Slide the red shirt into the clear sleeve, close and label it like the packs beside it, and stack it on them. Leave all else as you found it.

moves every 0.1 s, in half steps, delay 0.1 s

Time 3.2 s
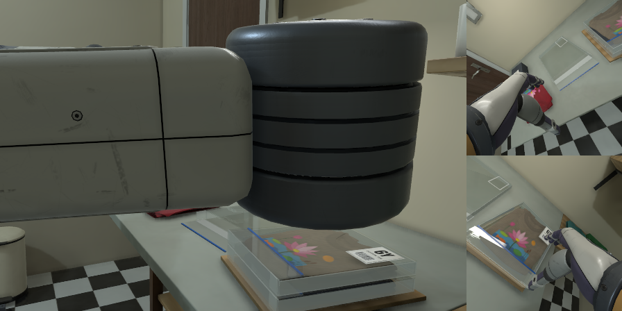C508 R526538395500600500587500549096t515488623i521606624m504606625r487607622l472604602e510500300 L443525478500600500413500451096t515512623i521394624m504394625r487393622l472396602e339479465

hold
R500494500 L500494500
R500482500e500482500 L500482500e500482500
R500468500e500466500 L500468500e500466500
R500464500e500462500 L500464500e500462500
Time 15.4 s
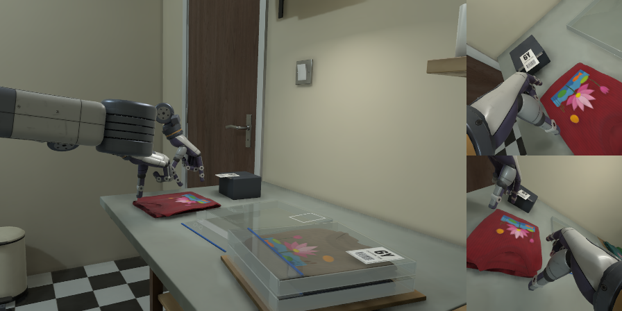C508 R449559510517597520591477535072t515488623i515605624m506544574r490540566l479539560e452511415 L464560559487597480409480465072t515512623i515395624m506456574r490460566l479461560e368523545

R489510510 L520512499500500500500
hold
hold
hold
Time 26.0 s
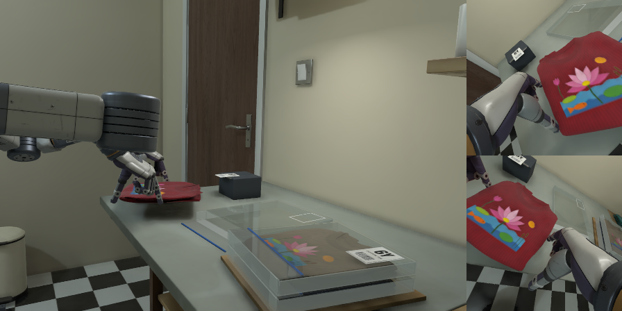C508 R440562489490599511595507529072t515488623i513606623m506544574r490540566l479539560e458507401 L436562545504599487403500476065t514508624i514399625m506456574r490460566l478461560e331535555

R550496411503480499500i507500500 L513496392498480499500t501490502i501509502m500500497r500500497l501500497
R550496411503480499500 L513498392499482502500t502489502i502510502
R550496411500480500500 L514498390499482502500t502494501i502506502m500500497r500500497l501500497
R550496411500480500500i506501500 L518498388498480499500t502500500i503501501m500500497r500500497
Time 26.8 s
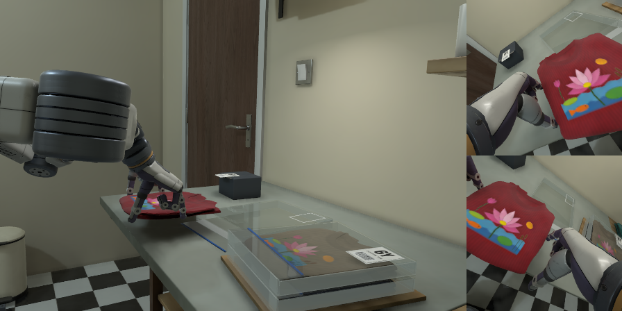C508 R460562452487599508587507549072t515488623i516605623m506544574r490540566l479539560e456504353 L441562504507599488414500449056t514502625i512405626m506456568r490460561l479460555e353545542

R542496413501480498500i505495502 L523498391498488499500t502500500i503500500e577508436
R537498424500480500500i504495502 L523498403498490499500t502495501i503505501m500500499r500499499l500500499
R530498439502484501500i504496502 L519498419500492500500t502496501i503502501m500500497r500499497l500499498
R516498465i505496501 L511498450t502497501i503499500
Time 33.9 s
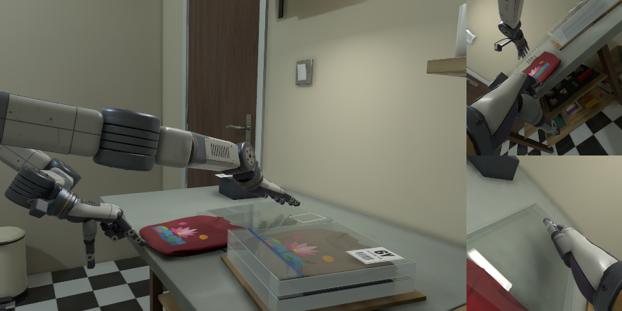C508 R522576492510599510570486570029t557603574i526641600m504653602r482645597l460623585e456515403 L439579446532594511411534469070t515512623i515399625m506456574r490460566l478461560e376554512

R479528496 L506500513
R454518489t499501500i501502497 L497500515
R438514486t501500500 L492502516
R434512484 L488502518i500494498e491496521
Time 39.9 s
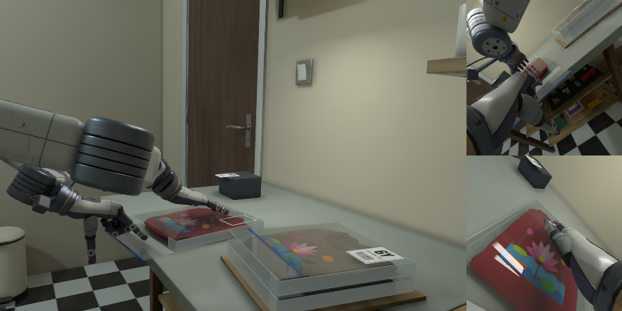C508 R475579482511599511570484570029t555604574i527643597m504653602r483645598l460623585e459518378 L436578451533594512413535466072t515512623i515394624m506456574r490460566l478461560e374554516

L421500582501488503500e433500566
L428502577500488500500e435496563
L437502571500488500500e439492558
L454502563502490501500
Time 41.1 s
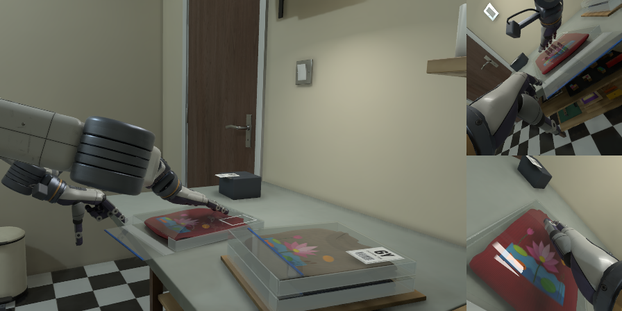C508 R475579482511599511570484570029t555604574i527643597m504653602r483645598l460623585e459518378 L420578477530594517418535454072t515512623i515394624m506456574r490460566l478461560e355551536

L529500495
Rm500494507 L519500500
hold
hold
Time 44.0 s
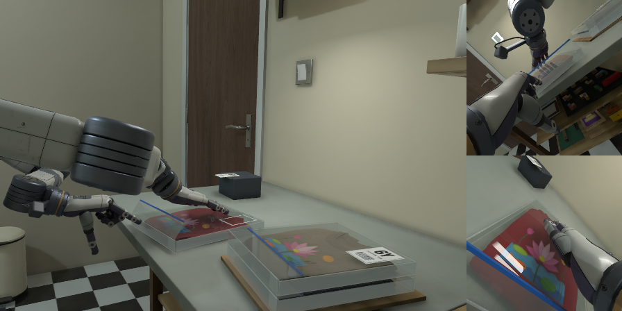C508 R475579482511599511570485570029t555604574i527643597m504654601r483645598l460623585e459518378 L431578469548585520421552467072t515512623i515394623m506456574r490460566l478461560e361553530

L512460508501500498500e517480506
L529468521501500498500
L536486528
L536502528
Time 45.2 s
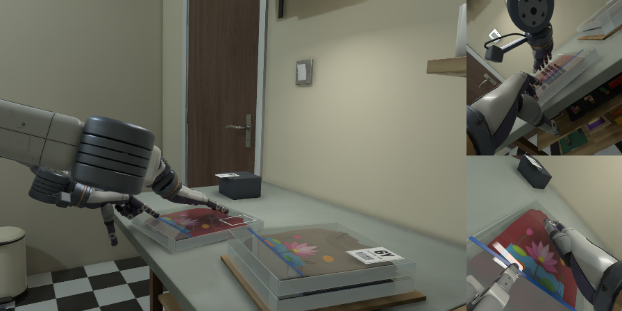C508 R474578482511599511570485570028t555604574i527643597m505651605r483645598l460623585e459517378 L441575476547586519421550466072t515512623i515394624m506456574r490460566l478461560e363548534

R500418500m500501500 L523440512
R500406500m500504495 L525432514502500501500e522464510
R500404500m500504495 L526430515e524460511
R500414500m500500499 L525438514e521464509
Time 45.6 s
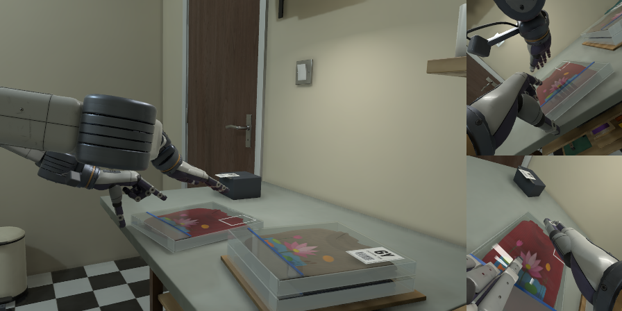C508 R474562482510599510570486570028t555604574i527643597m505651606r483645598l460623585e460509377 L445563479546586520421550466072t515512623i515394624m506456574r490460566l478461560e366543536

R500426500m500503496 L521448511e516474505
R500450500 L513464509e509482504
R500476500 L507482504e505492503
Le502498501
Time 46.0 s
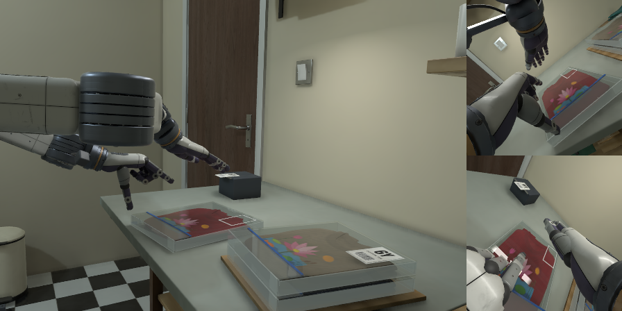C508 R474549482510599510570486570028t555604574i527643597m505650607r483645598l460623585e461502377 L449554481546587520420550466072t515512623i515394624m506456574r490460566l478461560e369537537

R500500500
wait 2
Li501500500m500500504
Li504500500m499498521
Li507500500m498477542
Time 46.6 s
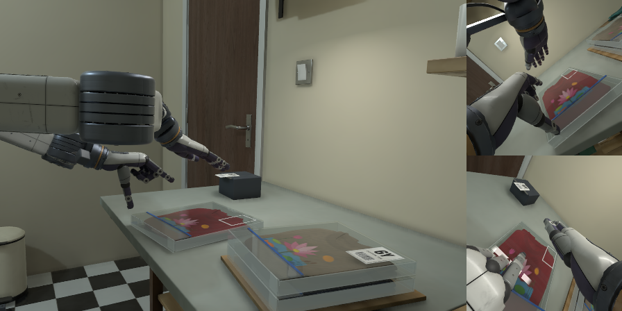C508 R474548482510599510570486570028t555604574i527643597m505650606r483645598l460623585e461501377 L449554481546586520421550466071t515512623i516395624m506457577r490460566l478461560e369537537

Li507498500m499445543
Lm501448526
Lm502464507
Lm501484500
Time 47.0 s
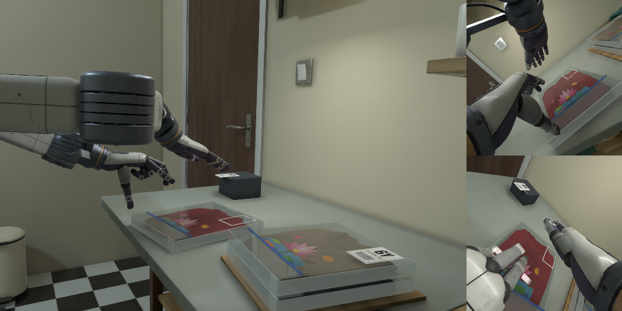C508 R474548482510599510570486570028t555604574i527643597m505650606r483645598l460623585e461501377 L449554481546586520421550466096t515513623i523395625m505404626r490460566l478461560e369537537

hold
Rr499502497
Rt511493504i498496505m499500500r499501498
Rt523468520i494485515m499456520r501477517l501492507
Rt513438538i490472522m500410506r504428519l506457520
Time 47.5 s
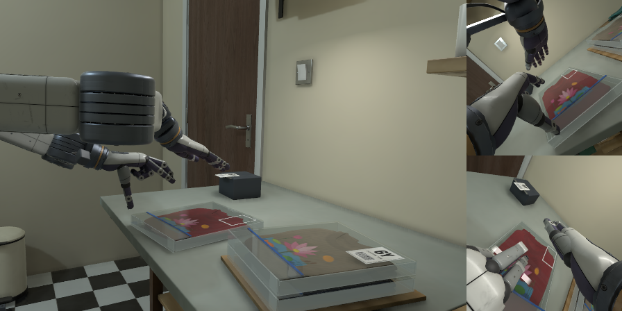C508 R474548482510599510570486570029t558602575i526642598m504650607r482645598l460623585e461501377 L449554481546586520421550466096t515512623i524394624m506394625r490460566l478461560e369537537

Rt478416544i491471519m502406467r507402484l515425500
Rt442416528i495478511m502445448r506428448l517431467
Rt451448511i498489505m502484465r503472453l505462460
Rt460463498l506492477
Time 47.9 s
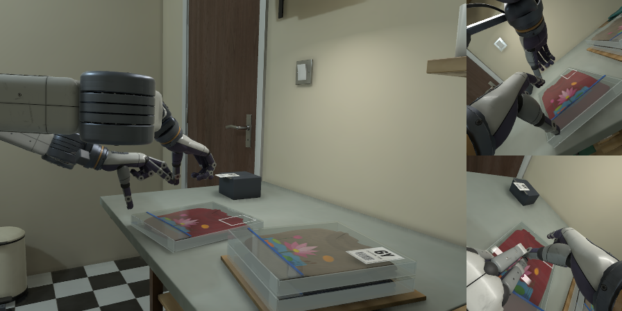C508 R474548483510599510570486570038t550524624i516610622m505546587r489543588l472546587e461501377 L449554480546587519420550467096t515512623i526400626m506395625r490460566l478461560e370537537

Rt488482495m500500497r500500495l504500494
Rt495494498l502501495 B500499500
Rm500500499l501500498 B500492500
Rl501500498 B500478500
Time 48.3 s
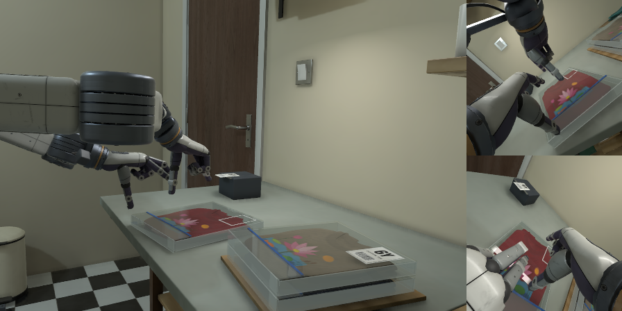C508 R474548482510599510570486570074t515486622i515606624m506544575r490540567l479538562e461501377 L449554481546586520421550466096t515512623i524394624m506394625r490460566l478461560e369537537

Rl500501499 B500464500
Rl500501499 B500457500
B500458499
B500467499
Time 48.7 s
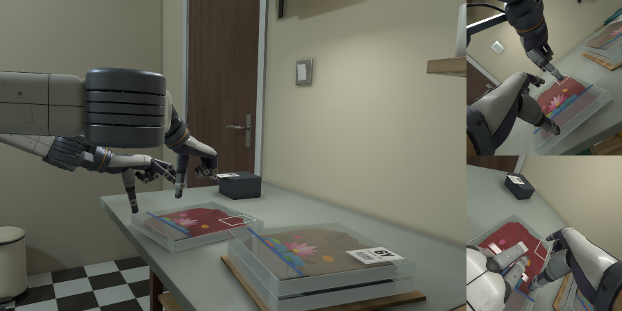C508 R481548470510599510570486570072t515487623i515606624m506543574r490540566l478539560e467501365 L456554469546586520421550466096t515512623i524394624m506394625r490460566l478461560e376537525

B500484500
hold
hold
hold
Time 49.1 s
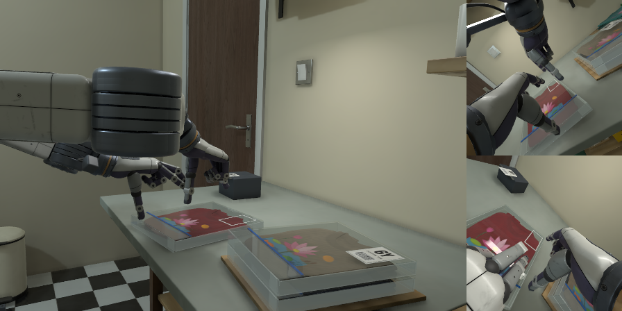C508 R486548462510599510570486570072t515487623i515606624m506543574r490540566l478539560e472501357 L460554460546587520420550466096t515512623i524394624m506394625r490460566l478461560e381537517

hold
hold
hold
hold
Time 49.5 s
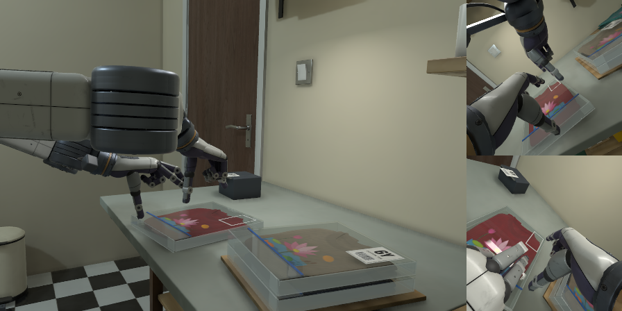C508 R485548462510599510570486570072t515487623i515606624m506543574r490540566l478539560e471501357 L460554461546586520420550466096t515512623i524394624m506394625r490460566l478461560e380537518

hold
hold
R513502506 L506502535503498495500t500497501i500504501m500504500
R526502515 L513504573505498489500t500488501i500512501m500512500
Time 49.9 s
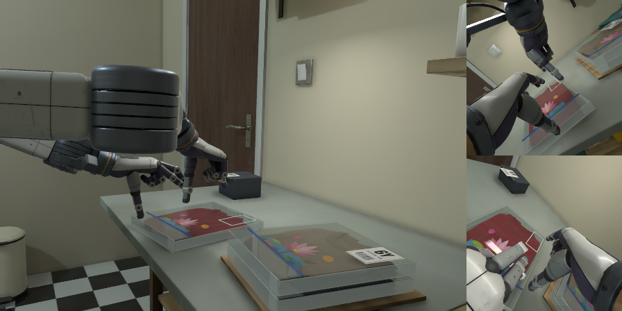C508 R485548463510599510570486570072t515487623i515606624m506543574r490540566l478539560e471501357 L460554461546586520421550466096t515512623i524394624m506394625r490460566l478461560e380537518

R536504521498500499500 L515506595506498487500t500489501i500512500m500512500
R540504523 L515506595506498487500t500488500i500508499m500512500e442484546
R544504524499500497500 L516506594506496487500t500489500i500509499m500512500e445482541
R547504523 L517504592507496485500t500487500i500512500m500512500e447484535
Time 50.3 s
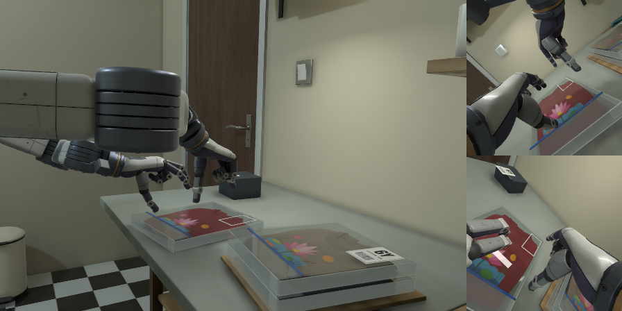C508 R491549466510599509570487570072t515487623i515606624m506543574r490540566l478539560e471501361 L463555478552582524425557467077t515500624i524408625m506407625r490460566l478461560e370535526

R546506525499502497500 L517506592509498487500t500487500i500512500m500512500e448488528
R546506525 L515506591508498488500t500489500i500512500m500512500e452488526
R545504527499500497500 L514506592506498487500t500490500i500512500m500512500e455490521
R547504526499500497500 L514506592506496487500t500491500i500511500m500511500e459492519
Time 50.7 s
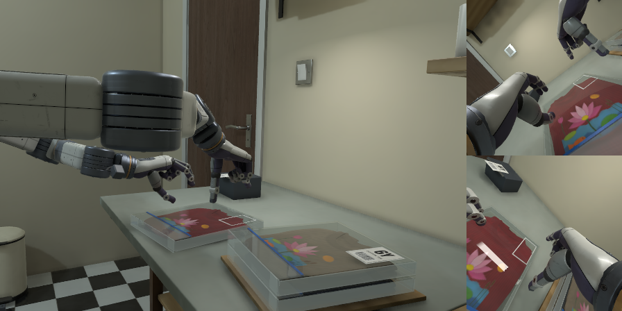C508 R501550471511599508570486570072t515487623i515606624m506543574r490540566l478539560e471502366 L466555496559576529431565469046t515484624i524423625m506423625r490460566l478461560e360532532

R547504526 L516506594509496487500t500491500i500505500m500505500e464494515
R547506526499500497500 L517506592509498487500t500497500i500503500m500503500e469496511
R547504526 L517506592506498487500t500497500e473496509
R546504525499502497500 L515506591506498487500t500496499i500504499m500504499e478500505
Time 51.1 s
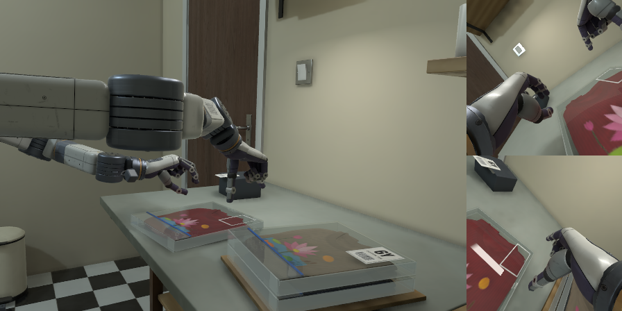C508 R511551476513599508570486570072t515487623i515606624m506543574r490540566l478539560e470503374 L470556515565568534438573471026t515474625i524433625m506433625r490460566l478461560e353531535

R546504525 L515506591508496488500t500499500i500501500m500501500e484504502
R546506525499500497500 L514506592509496487500t500499500e490504501
R546506525499500497500 L516506594509496487500
R546504525 L517506592508498488500
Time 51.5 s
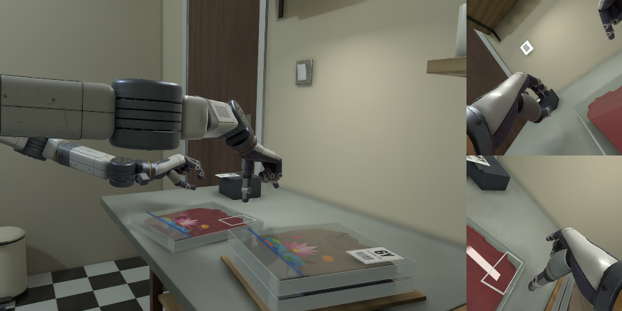C508 R520552481514599507570485570072t515487623i515606624m506543574r490540566l478539560e469503382 L473557534569561539445579473022t515472624i524435625m506435625r490460566l478461560e349531536

R544504524499500497500 L517506592508498488500
R542504523 L515506591508498488500
R537504520499502497500 L515506591509496487500e520508491
R533504519 L516506586508498488500
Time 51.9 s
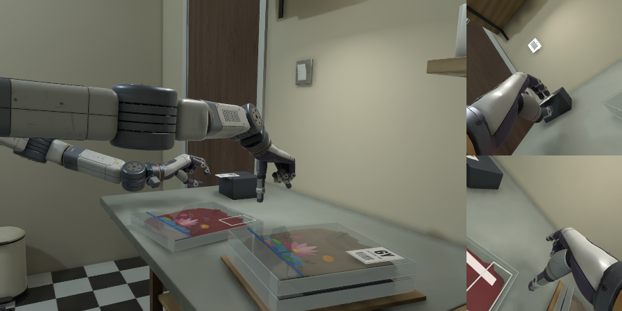C508 R529553486515599507570485570072t515487623i515606624m506543574r490540566l478539560e465505393 L477558553574553543452585477022t515472624i524435625m506435625r490460566l478461560e350533535

R520502510 L510504554505498492500
hold
L500498500
hold
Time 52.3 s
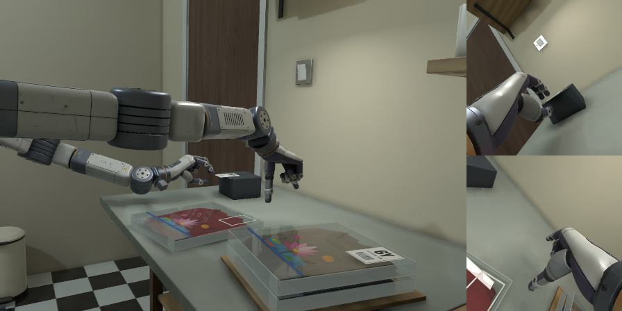C508 R533553488515599506570485569072t515487623i515606624m506543574r490540566l478539560e462505400 L479559565576547545458588479022t515472624i524435625m506435625r490460566l478461560e353534534

hold
hold
R501500503
R499500502 L499500502
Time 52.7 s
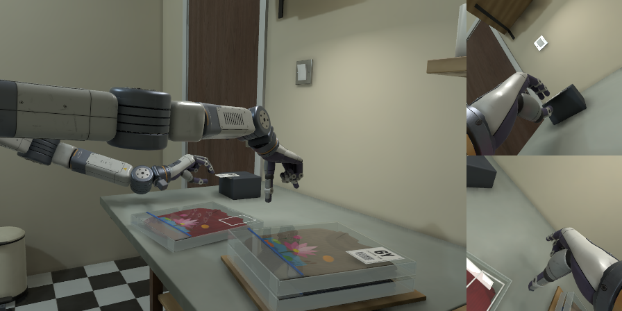C508 R533553488516599506570484569072t515487623i515606624m506543574r490540566l478539560e462505400 L479559564576547546458588479022t515472624i524435625m506435625r490460566l478461560e353534534

R498500503
hold
hold
L500500500
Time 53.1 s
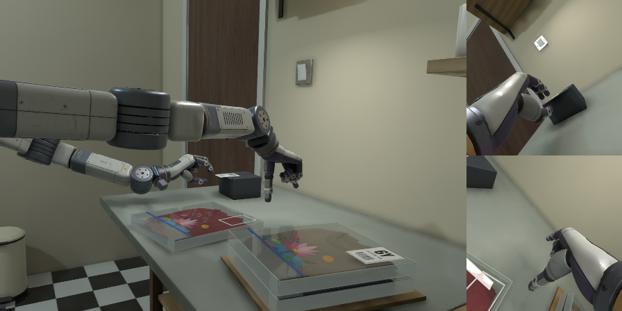C508 R533553489516599506570484569072t515487623i515606624m506543574r490540566l478539560e461505401 L479559565576547546458588479022t515472624i524435625m506435625r490460566l478461560e353534534

hold
L508500503
L521500511
L532500516
L537500517
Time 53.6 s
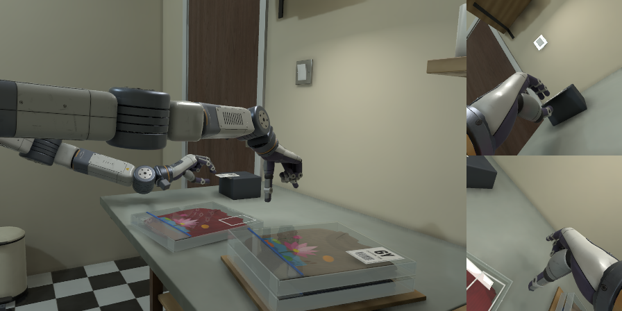C508 R533553489516599506570484569072t515487623i515606624m506543574r490540566l478539560e461505401 L481559566576547546458588479022t515472624i524435625m506435625r490460566l478461560e355534533

L537502517
L535502516
L527500513
hold
